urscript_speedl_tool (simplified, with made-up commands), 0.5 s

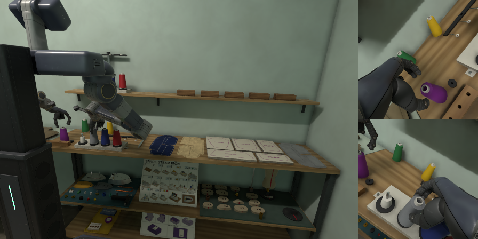R -546 406 1131, -28 95 12, -6 -14 99, 31, tips 15 22 125, 24 68 125, 6 68 125, -10 43 56, -22 42 51. L -793 396 1214, 2 100 2, -45 3 -89, 58, tips 15 -10 125, 24 -83 125, 7 -83 126, -10 -40 66, -21 -39 59. Base. Camera 522, 1 27 96, 100 -3 0

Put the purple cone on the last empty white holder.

right: speedl(in_tool([0.000, 0.000, 0.000, 0.00, 0.00, 0.00]), a=5)
right: rq_move(210)
right: set_thumb([0.000, 0.000, 0.000])
right: set_index([0.000, 0.000, 0.000])
right: set_middle([0.000, 0.000, 0.000])
right: set_ring([0.000, 0.000, 0.000])
right: set_little([0.000, 0.000, 0.000])
left: speedl(in_tool([0.003, 0.005, 0.085, -0.02, -0.03, -0.02]), a=5)
left: rq_move(141)
left: set_thumb([0.000, -0.016, 0.000])
left: set_index([0.000, 0.017, 0.000])
left: set_middle([0.000, 0.021, 0.000])
left: set_ring([0.000, 0.000, 0.000])
left: set_little([0.000, 0.000, 0.000])
set_base([0.000, 0.000, 0.000])
